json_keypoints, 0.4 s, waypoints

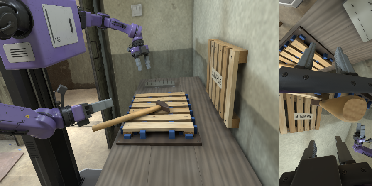R 322 -159 937, 75 66 -2, -62 70 -35, 48. L 403 280 954, 21 -23 -95, 75 66 0, 47. Base. Camera 554 -709 1193, -18 91 -36, 98 15 -10
{"right": {"points": [232.2, -238.8, 938.8, 343.2, -183.0, 948.9, 300.8, -135.6, 925.0]}, "left": {"points": [378.6, 308.2, 1067.6, 428.5, 302.5, 953.6, 377.9, 258.1, 953.5]}, "base": [0.0, 0.0, 0.000]}

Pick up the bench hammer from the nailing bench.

{"right": {"points": [217.7, -232.0, 898.9, 336.1, -193.1, 904.4, 298.8, -137.4, 894.0]}, "left": {"points": [379.3, 308.4, 1067.0, 428.6, 302.9, 952.7, 378.1, 258.6, 952.8]}, "base": [0.3, 0.0, 0.000]}
